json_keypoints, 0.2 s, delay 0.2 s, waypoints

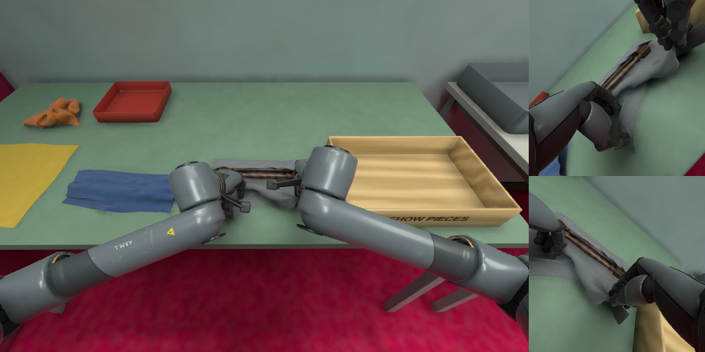R 491 -88 57, -1 1 -100, 100 -4 -1, 0, tips 15 40 125, 24 53 126, 6 52 125, -13 48 121. L 492 79 16, 0 -1 -100, -97 23 0, 45, tips 17 -16 123, 26 -77 125, 6 -78 124, -15 -77 121. Base. Head 0 49. Camera 128 0 536, 66 0 -75, 0 -100 0
{"right": {"points": [492.3, -89.2, 176.9, 481.1, -88.0, 57.0, 501.1, -88.9, 56.8], "thumb": [15.5, 40.4, 125.2], "index": [24.0, 53.0, 125.7], "middle": [5.6, 52.3, 125.3], "ring": [-12.6, 47.6, 121.2]}, "left": {"points": [491.7, 79.8, 136.1, 460.0, 86.5, 16.0, 523.6, 71.5, 16.2], "thumb": [16.8, -15.8, 123.3], "index": [26.3, -77.2, 124.5], "middle": [5.6, -78.0, 124.3], "ring": [-15.3, -77.4, 121.1]}, "base": [0.0, 0.0, 0.000], "head": [0.002, 0.849]}

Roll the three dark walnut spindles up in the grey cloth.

{"right": {"points": [492.9, -89.1, 176.6, 481.3, -87.9, 56.7, 501.9, -88.8, 56.5], "thumb": [18.1, 56.7, 120.4], "index": [22.8, 43.4, 122.8], "middle": [5.6, 48.6, 123.8], "ring": [-13.1, 47.5, 121.2]}, "left": {"points": [492.7, 79.7, 132.3, 464.6, 85.3, 12.5, 519.1, 73.1, 12.2], "thumb": [16.8, -20.5, 123.2], "index": [26.4, -72.9, 124.5], "middle": [5.6, -73.4, 124.4], "ring": [-15.3, -72.4, 121.1]}, "base": [0.0, 0.0, 0.001], "head": [0.003, 0.848]}
